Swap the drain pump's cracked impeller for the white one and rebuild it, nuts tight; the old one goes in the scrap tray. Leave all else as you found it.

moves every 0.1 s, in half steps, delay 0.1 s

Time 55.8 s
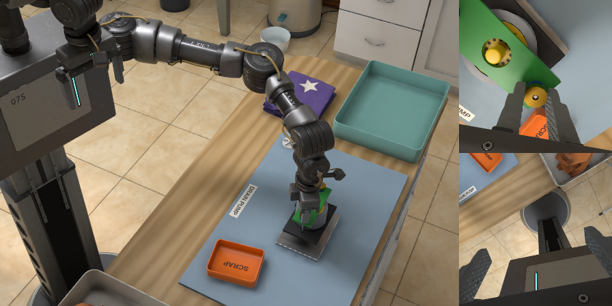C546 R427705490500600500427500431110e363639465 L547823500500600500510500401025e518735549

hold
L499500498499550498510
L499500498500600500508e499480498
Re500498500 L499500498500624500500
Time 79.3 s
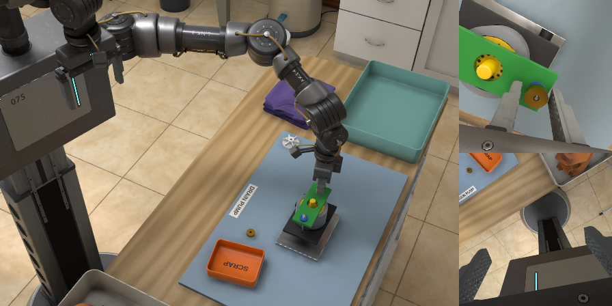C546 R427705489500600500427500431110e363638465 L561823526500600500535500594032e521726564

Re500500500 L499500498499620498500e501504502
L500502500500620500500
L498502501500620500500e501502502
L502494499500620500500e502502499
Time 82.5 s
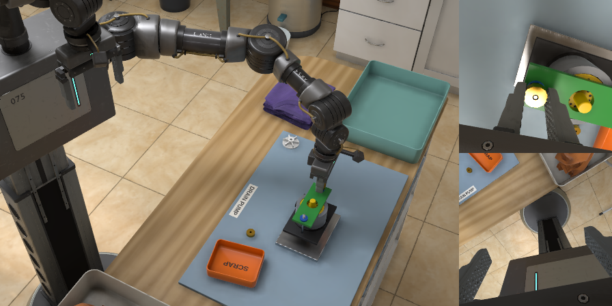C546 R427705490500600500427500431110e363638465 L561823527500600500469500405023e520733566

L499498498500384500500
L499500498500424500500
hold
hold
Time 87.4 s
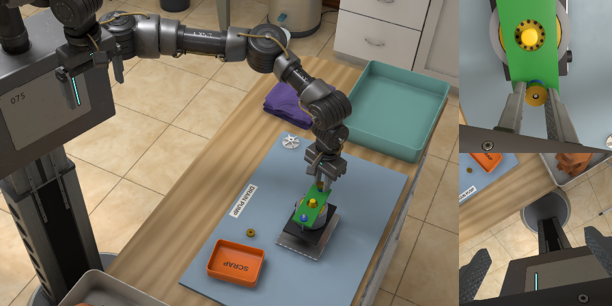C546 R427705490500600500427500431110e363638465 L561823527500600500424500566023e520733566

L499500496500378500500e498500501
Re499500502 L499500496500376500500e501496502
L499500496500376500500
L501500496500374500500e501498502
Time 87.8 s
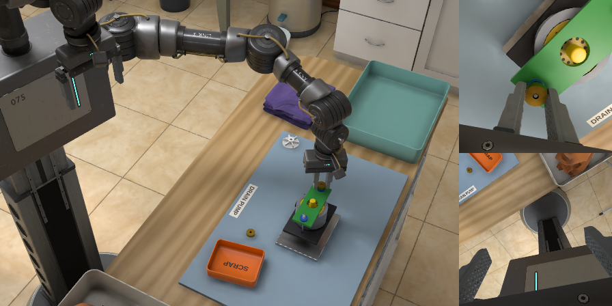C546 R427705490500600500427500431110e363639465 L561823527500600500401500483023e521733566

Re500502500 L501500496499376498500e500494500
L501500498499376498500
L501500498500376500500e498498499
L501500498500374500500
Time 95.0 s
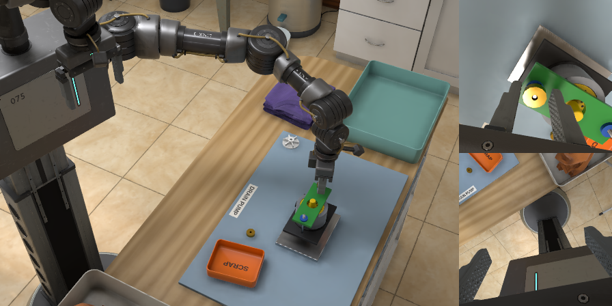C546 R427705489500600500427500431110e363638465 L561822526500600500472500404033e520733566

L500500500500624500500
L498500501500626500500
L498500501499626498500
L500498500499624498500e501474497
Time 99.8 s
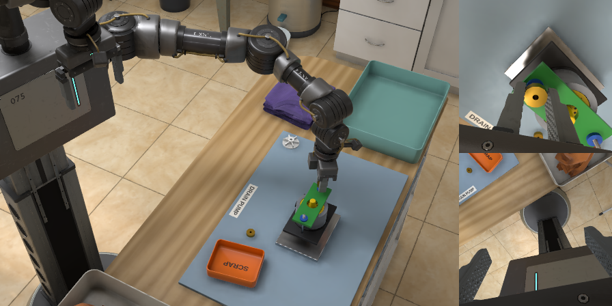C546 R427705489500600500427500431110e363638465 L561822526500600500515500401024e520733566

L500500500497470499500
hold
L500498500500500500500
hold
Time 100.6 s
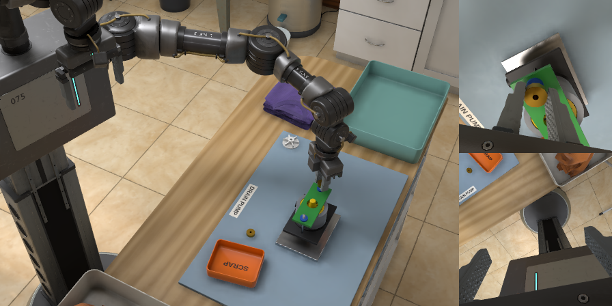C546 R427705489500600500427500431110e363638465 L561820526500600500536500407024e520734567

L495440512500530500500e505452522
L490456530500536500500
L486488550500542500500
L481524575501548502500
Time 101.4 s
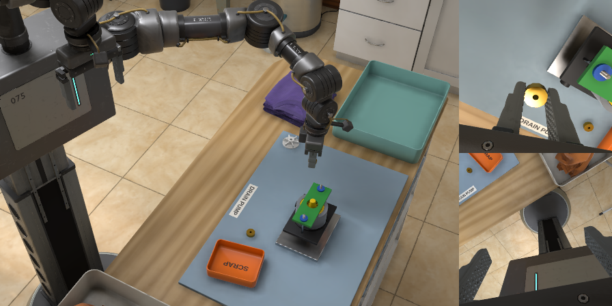C546 R428705490500600500427500431110e363638465 L556821550500600500475500403024e519729590

L475566596500558500500
L481572573500550500500e483514545
L488582550500540500500
L494588523500532500500
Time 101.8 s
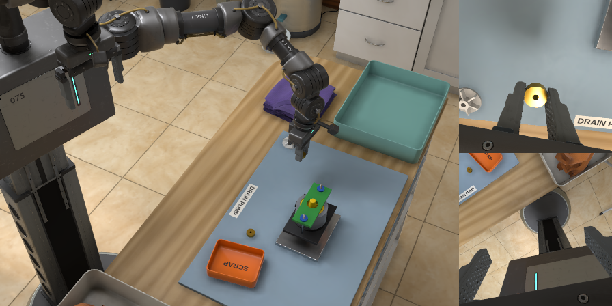C546 R427705490500600500427500431110e363638465 L551835568500600500440500420024e515733604

L499588509500526500500
L500576500500520500500
L500560500499514498500
L500538500499508498500
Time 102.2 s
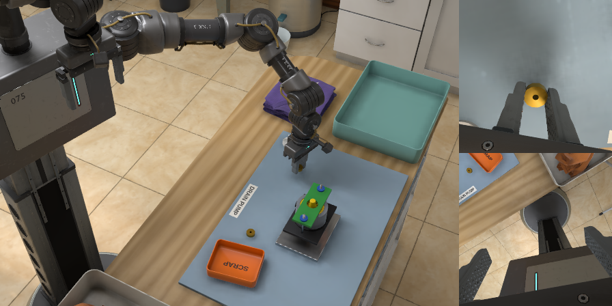C546 R428705489500600500427500431110e363638465 L551853570500600500427500432024e515741600

L498522501
hold
hold
L500502500
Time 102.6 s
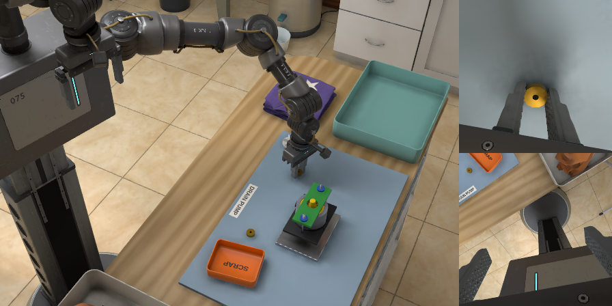C546 R427705489500600500427500431110e363638465 L551857570500600500425500433024e515744598

hold
hold
L500500500
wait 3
L500500500500500500516
hold
hold
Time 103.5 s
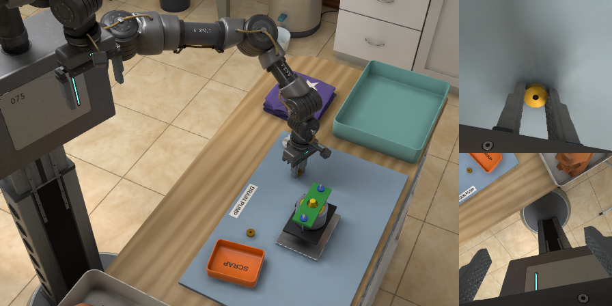C546 R427705489500600500427500431110e363638465 L551857570500600500425500433027e515744598

hold
L500494500500502500500
L500484500500504500500
L499462498500510500500
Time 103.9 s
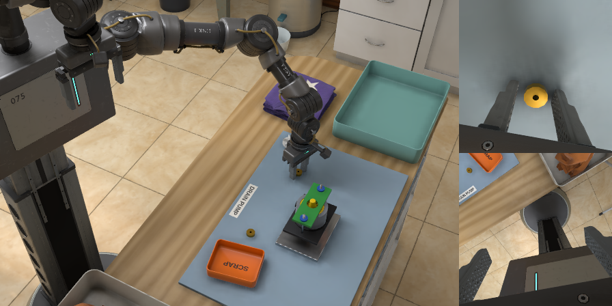C546 R427705489500600500427500431110e363638465 L551856570500600500425500434040e515744598

L499432498500520500500
L499406496500530500500
L500388485500540500500
L500382466500548500534
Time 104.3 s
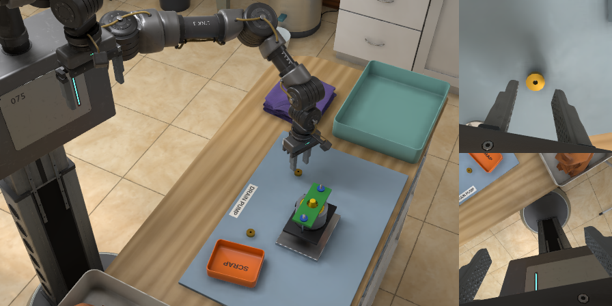C546 R428705489500600500427500431110e363638465 L551844569500600500417500444040e515737603

L503392441500556500500e513452481
L505412415502560501500
L508440389502562501500
L508464376502558499500
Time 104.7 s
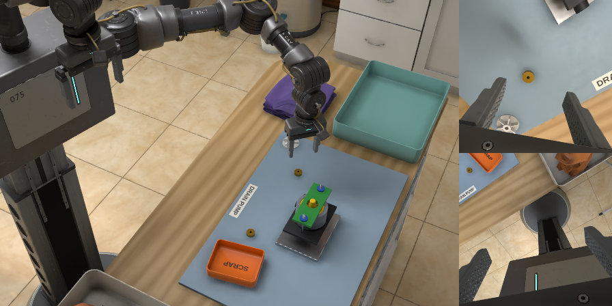C546 R427704490500600500427500431110e363637464 L551822558500600499402500480074e516727601

L508478370500556500500
L507484372500554500500
L507488379500552500500e507488381
L507494393500546500500e502490391
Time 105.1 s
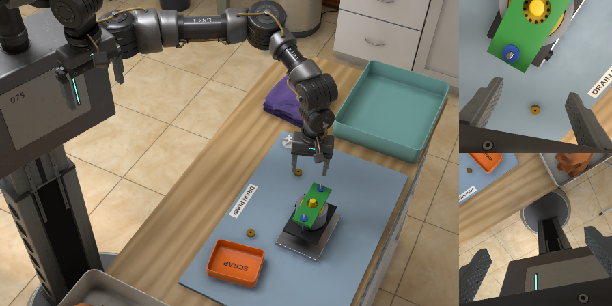C546 R427705489500600500427500431110e363638464 L553816532500600500402500521074e521725579

L504506417500534500500e498502413
L502524447500522500500e496516439
L502546474499512498500e496528466
L502556493e497532482
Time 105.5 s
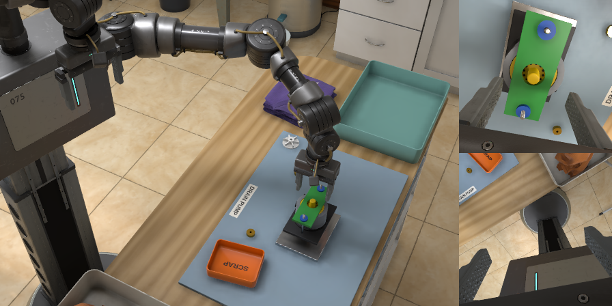C546 R427705489500600500427500431110e363638465 L554817514500600500411500546074e520725559

L501546502
L500526500498500501474
hold
L498500499500500500500
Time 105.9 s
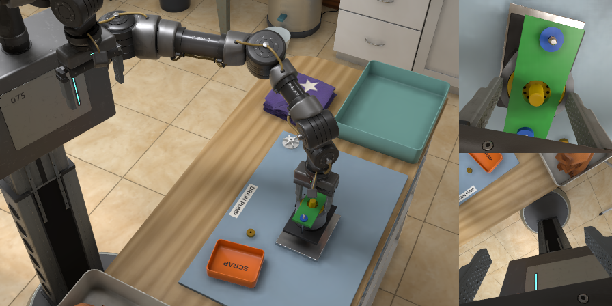C546 R428705490500600500427500431110e363638465 L554826514500600500412500548074e520730557

L498500501
hold
hold
hold
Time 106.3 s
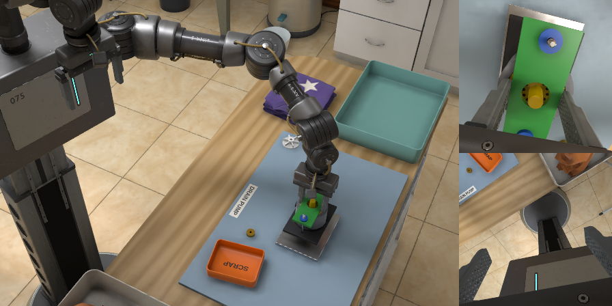C546 R427705489500600500427500431110e363638465 L554827513500600500412500548055e519730557

L500500500500500500490
hold
L500500500
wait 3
L500494500
L500486500
L500476500
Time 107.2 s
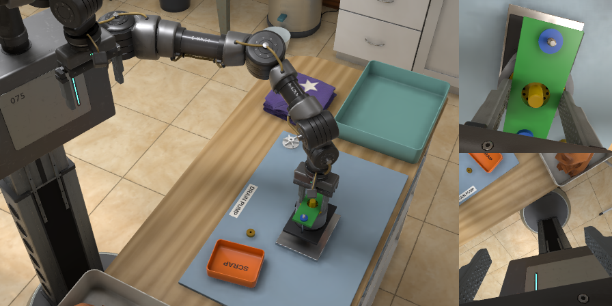C546 R427705489500600500427500431110e363638465 L554826513500600500412500548055e520730557

L500468500
L500462500
L498462501
L499458504
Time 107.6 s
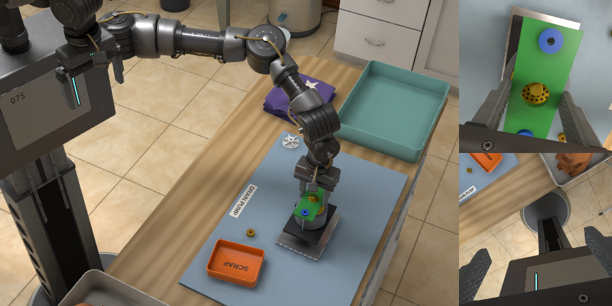C546 R427705489500600500427500431110e363638465 L554819513500600500412500548055e520727558

L503460510
L509470522
L514484538
L520494557
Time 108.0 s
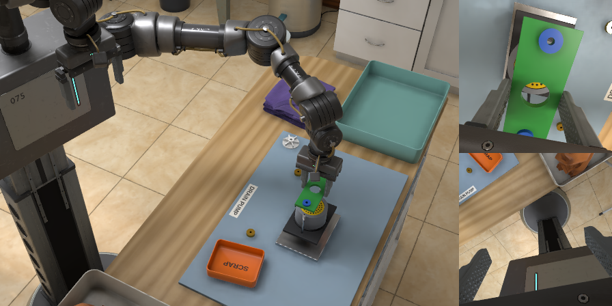C546 R427705489500600500427500431110e363638465 L555813517500600500412500548055e520722561

L524500570
L527502580
L530500583
L530500583e498494549
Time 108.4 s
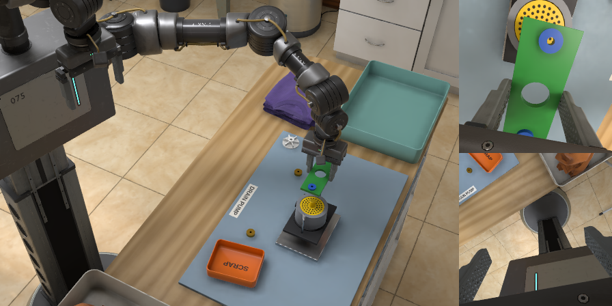C546 R427705489500600500427500431110e363638465 L561813531500600500412500548055e521722571

L528502584
L529504581
L529510579
L526520571
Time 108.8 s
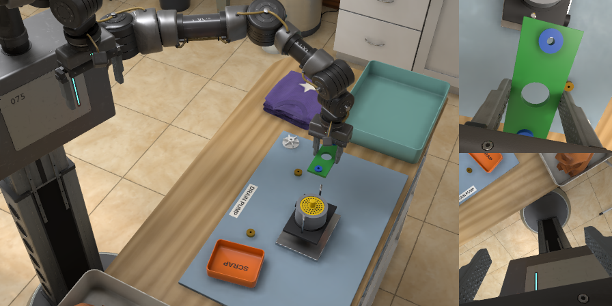C546 R427705489500600500427500431110e363638465 L567813548500600500412500548055e520722581

L521530561
L516534545
L512536532
L506534521
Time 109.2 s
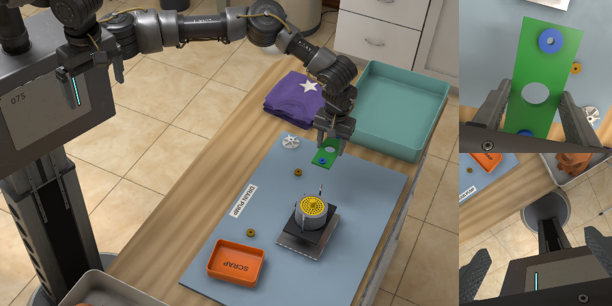C546 R427705490500600500427500431110e363638465 L571820560500600500412500548055e520726585

L505536515
L504534511
L503536510
L501536504
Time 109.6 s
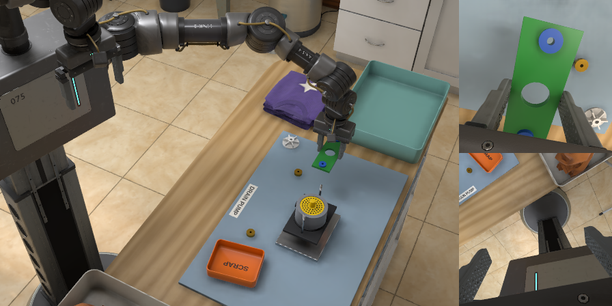C546 R427705489500600500427500431110e363638465 L572827563500600500412500548055e520730584

L501536502
L500534500
L500534500
L498536501
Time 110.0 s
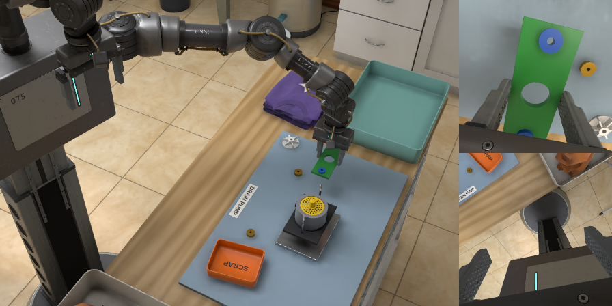C546 R427705489500600500427500431110e363638465 L572835564500600500412500548055e520736582

L500536500
L500536500
L500536500
L498536501
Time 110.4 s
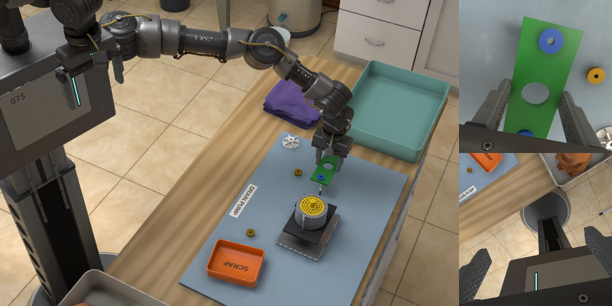C546 R427705490500600500427500431110e363638465 L572843564500600500412500548055e519741579

L500534500
L500534500
L500534500
L500534500
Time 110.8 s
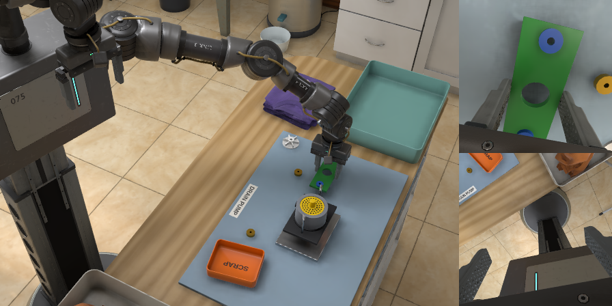C546 R427705489500600500427500431110e363638465 L572851564500600500412500548055e518748575

L499530498
L499522498
L500514500
L500506500
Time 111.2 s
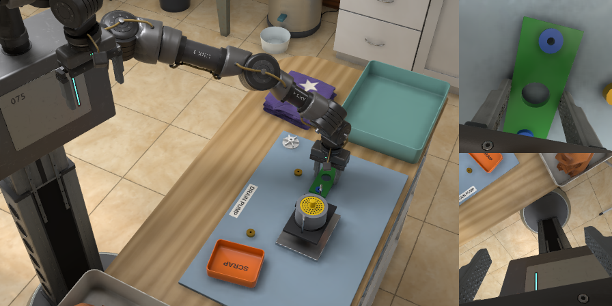C546 R427705489500600500427500431110e363638465 L572856564500600500412500548055e516755570

hold
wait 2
L500502500500500500519
hold
hold
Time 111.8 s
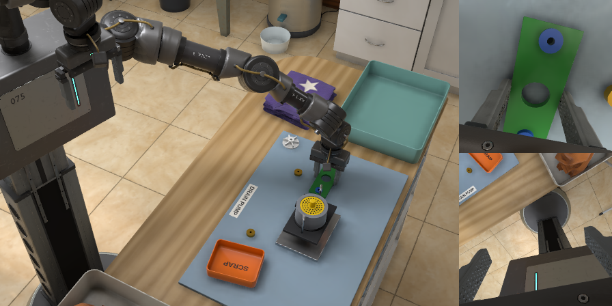C546 R427705489500600500427500431110e363638465 L572857564500600500412500548060e516756569

hold
L500500500
L500486500
L500468500
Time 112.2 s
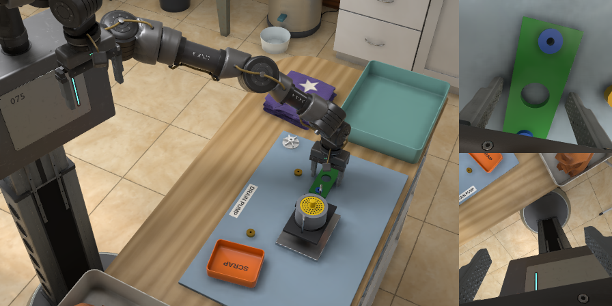C546 R427705489500600500427500431110e363638465 L572857564500600500412500548074e516756570

L498438501e517432541
L498412501
L496392495
L493384483
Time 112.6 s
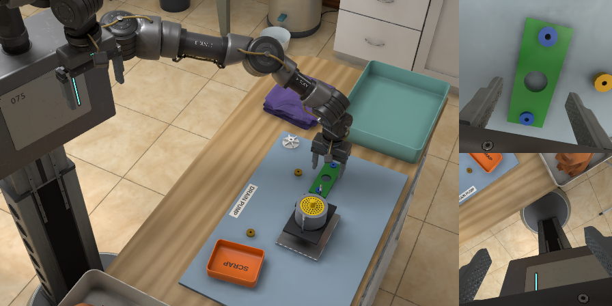C546 R428705489500600500427500431110e363638465 L573845564500600500412500548074e519743577

L486386460
L477398438500500500532
L470422415
L462444397
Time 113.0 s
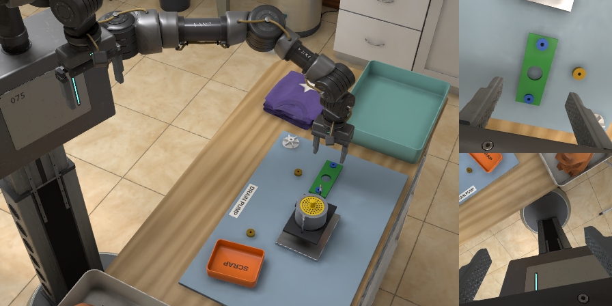C546 R427705490500600500427500431110e363638465 L570823557501600499412501548075e520728584

L458468385e503478443
L458484383e502486430
Re498502501 L457494381e501494420
L460500389
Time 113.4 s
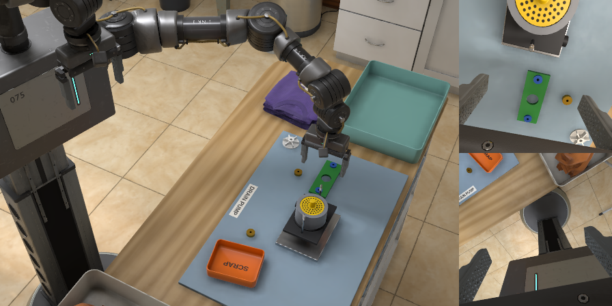C546 R427705490500600500427500431110e363637464 L562814534501600500412501548106e521722574

L466510410
L476524434500500500500
L487556466
L496578487
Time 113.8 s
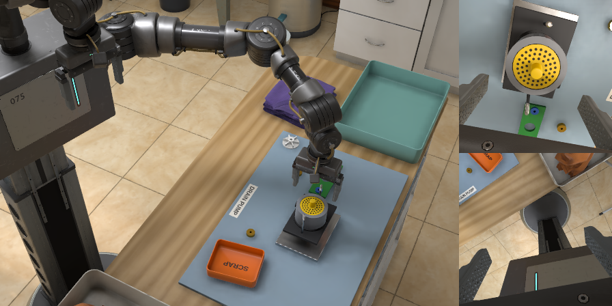C546 R427705489500600500427500431110e363638465 L555817515500600500412500548106e520724560

L499582498
L500570500
L500548500
L498528501500500500475
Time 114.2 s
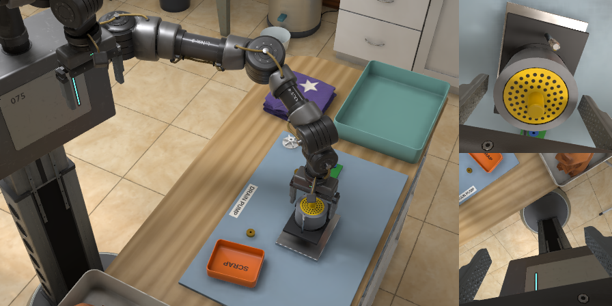C546 R428705489500600500427500431110e363638465 L554832513500600500412500548106e519734555

L498512501
hold
hold
hold
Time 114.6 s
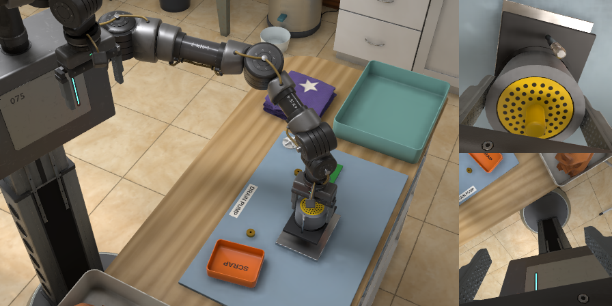C546 R427705489500600500427500431110e363638465 L554836513500600500412500548087e518737554

hold
hold
L500500500500500500490
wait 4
L499486498
L499472498
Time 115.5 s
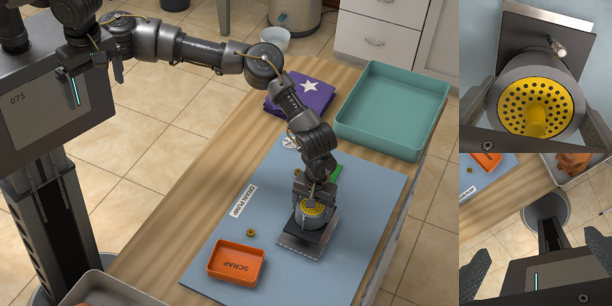C546 R427705489500600500427500431110e363638465 L554836514500600500412500548088e519737554

L500454500
L499444502
L500430500
Re498500501 L498420501e505446515
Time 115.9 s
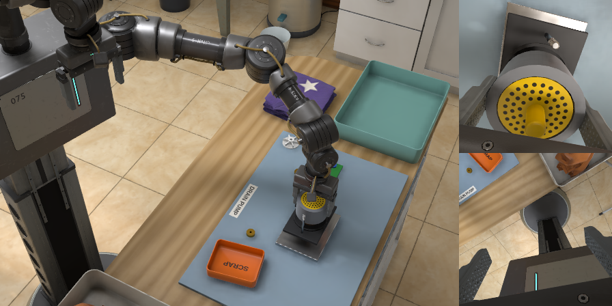C546 R428705489500600500427500431110e363638465 L554828513500600500412500547088e519732557

L495408504e505438524
L486406510e502438535
L465432523500500500500e502452554
L446468542e502466566
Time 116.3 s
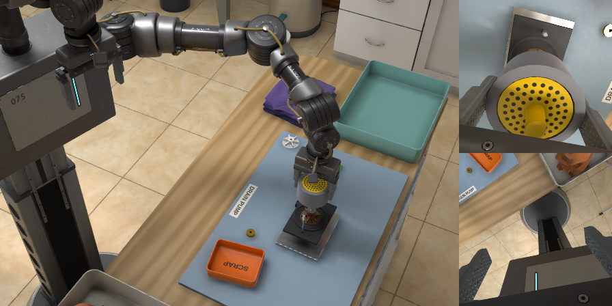C546 R428705489500600500427500431110e363638465 L553810514500600500412500548088e520720562

L426506560e501490585
L414532568e499514592
L410550569e496524583
L414558566e493532573
